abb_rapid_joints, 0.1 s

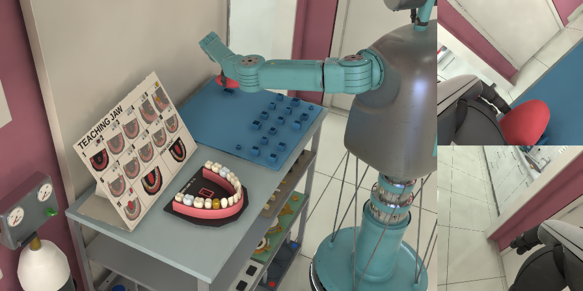R joints 67 74 -28 136 73 -104 61, 400 -330 272, 0 0 -100, 98 -20 0, 96, tips 15 -12 123, 21 106 124, 4 106 125. L joints 82 45 -78 55 113 -63 -60, 608 322 70, 0 0 -100, -50 87 0, 30, tips 15 -16 124, 15 -79 125, 6 -44 63. Torso joints 303. Base. Camera -856 1235 1133, 67 -40 -63, -51 -86 1
T_ROB_R: MoveAbsJ [67.4,73.7,-27.6,136.5,73.1,-104.1,60.9], vmax, fine, tool0;
T_ROB_R: g_MoveTo 96.0;
T_ROB_R: Set_thumb [15.0,-12.0,123.1];
T_ROB_R: Set_index [21.2,105.6,124.3];
T_ROB_R: Set_middle [4.1,106.3,125.3];
T_ROB_L: MoveAbsJ [82.1,45.4,-78.4,55.0,112.8,-62.9,-60.4], vmax, fine, tool0;
T_ROB_L: g_MoveTo 30.4;
T_ROB_L: Set_thumb [15.0,-16.1,124.3];
T_ROB_L: Set_index [15.0,-78.8,125.5];
T_ROB_L: Set_middle [6.4,-44.0,63.2];
Set_torso [303.2];
Set_base [0.0,0.0,0.0];

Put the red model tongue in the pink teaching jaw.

T_ROB_R: MoveAbsJ [67.5,73.6,-27.5,136.5,73.2,-104.3,61.0], vmax, fine, tool0;
T_ROB_L: MoveAbsJ [86.9,51.7,-80.3,63.3,113.8,-65.3,-56.1], vmax, fine, tool0;
T_ROB_L: g_MoveTo 15.5;
T_ROB_L: Set_thumb [16.0,-29.9,122.4];
T_ROB_L: Set_index [16.1,-65.5,124.2];
T_ROB_L: Set_middle [6.4,-44.5,62.9];
Set_base [-0.3,-0.1,0.0];
